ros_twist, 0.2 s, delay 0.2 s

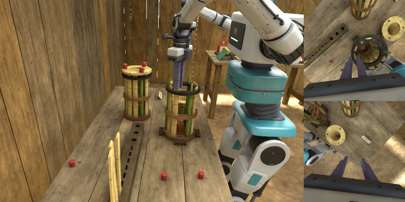R 321 -429 348, 0 0 -100, 51 -86 0, 54. L 372 66 286, 0 -1 -100, -51 -86 1, 16. Base. Camera 419 957 608, 7 -91 -41, -100 -8 2

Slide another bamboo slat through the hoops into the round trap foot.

right_twist: {linear: {x: 0.000, y: 0.000, z: 0.000}, angular: {x: 0.00, y: 0.00, z: 0.00}}
right_gripper: {position: 0.054}
left_twist: {linear: {x: 0.094, y: 0.197, z: 0.029}, angular: {x: -0.01, y: -0.01, z: -0.51}}
left_gripper: {position: 0.028}
cmd_vel: {linear: {x: 0.000, y: 0.000}, angular: {z: 0.00}}
